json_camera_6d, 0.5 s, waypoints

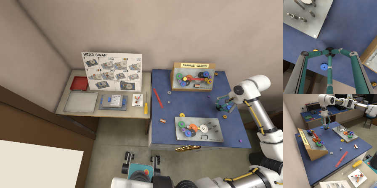R 542 92 831, 0 48 88, 9 -88 47, 13, tips 0 -11 199, 11 6 199, -12 7 199. Base. Camera 829, -1 -47 -88
{"arm": {"position": [0.542, 0.092, 0.831], "rotation": [-0.996, -0.078, 0.047, 0.091, -0.876, 0.473], "gripper": 0.013, "thumb": [0.000, -0.011, 0.199], "index": [0.011, 0.006, 0.199], "middle": [-0.012, 0.007, 0.199]}, "base": [0.000, 0.000, 0.000]}

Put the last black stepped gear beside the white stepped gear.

{"arm": {"position": [0.448, 0.149, 0.760], "rotation": [-0.995, 0.093, -0.045, -0.103, -0.874, 0.476], "gripper": 0.000, "thumb": [0.000, -0.001, 0.195], "index": [-0.002, -0.001, 0.194], "middle": [0.002, -0.001, 0.194]}, "base": [0.000, 0.000, 0.000]}
